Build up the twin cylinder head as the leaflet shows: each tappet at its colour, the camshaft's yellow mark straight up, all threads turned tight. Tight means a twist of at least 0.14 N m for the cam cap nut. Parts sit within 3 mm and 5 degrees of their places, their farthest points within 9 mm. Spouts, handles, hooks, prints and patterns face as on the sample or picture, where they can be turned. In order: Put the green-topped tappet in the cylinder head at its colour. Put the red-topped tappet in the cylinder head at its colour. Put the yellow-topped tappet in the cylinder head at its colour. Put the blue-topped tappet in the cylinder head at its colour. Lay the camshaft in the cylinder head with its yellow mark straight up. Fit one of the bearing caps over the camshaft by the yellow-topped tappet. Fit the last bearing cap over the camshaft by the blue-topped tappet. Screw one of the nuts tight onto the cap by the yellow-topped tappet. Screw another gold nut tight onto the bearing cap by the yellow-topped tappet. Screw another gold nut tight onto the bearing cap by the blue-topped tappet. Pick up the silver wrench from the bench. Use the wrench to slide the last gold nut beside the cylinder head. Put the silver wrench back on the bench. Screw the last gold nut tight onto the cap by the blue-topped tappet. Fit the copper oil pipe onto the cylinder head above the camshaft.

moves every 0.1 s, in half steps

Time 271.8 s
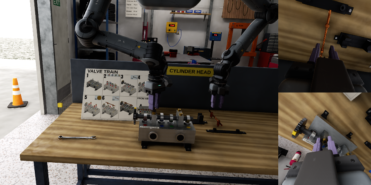C517 R521590482500600499563501578022e447506478 L614602531500600500400500500032e665473541

R500500500500398500500
R500500500500398500500
R500500500500398500500
R500498500502398500500e512474463
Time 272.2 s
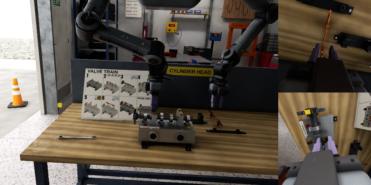C517 R521590482500600499489501599022e450500468 L614602531500600500400500500032e665473541

R502498500502400500500
R500500502500398500500
R500500500500404500500
R500500500500442500500
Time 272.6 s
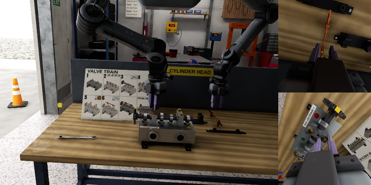C517 R521590482500600500426500568022e454494460 L614602531500600500400500500032e665473541

R500500500500482500500
hold
R500500500500500500478
hold
hold
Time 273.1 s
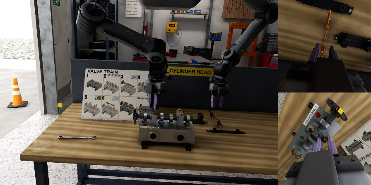C517 R521590482500600500424500565022e454493459 L614602531500600500400500500032e665473541

hold
hold
R500500500
R500500500500508500500
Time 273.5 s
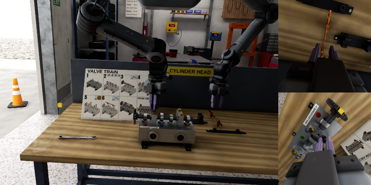C517 R521590482500600499424500565012e454493459 L614602531500600500400500500032e665473541

R500500500500544500500
R500500500500582500500
R500500500500598500500
R500500500500602500500
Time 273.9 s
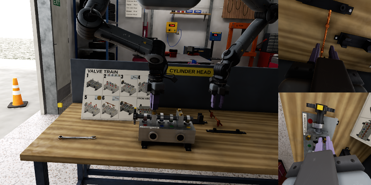C517 R521590482500600499476501597012e451497464 L614602531500600500400500500032e665473541

R500500500500602498500
R500500500500602498500
R500500500500602500500
R500500500500602500500e488530553
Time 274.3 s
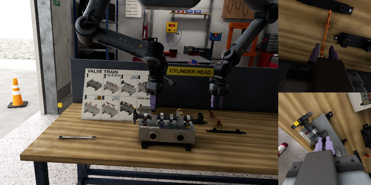C517 R521590482500600500552501585012e448504474 L614602531500600500400500500032e665473541

R500500500500602500500
R500500500500602500500
R500500500500602498500
R500500500500602498500
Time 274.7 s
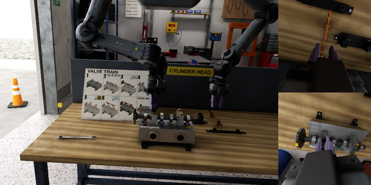C517 R521590482500600499597500523012e446509485 L614602531500600500400500500032e665473541

R500500500500602500500
R500500500500602500500
R500500500500602500500
R500500500500602500500
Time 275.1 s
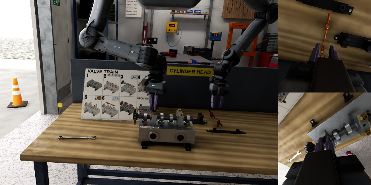C517 R521590482500600499585500448012e447514498 L614602531500600500400500500032e665473541

R500500500500602500500
R500500500500602498500
R500500500500600498500
R500500500500600500500
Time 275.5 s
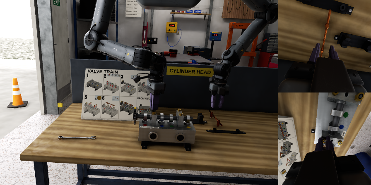C517 R521590482500600499523499403012e448517513 L614602531500600500400500500032e665473541

R500500500502602500500
R500500500502602500500
R500500500500602500500
R500500500500600500500
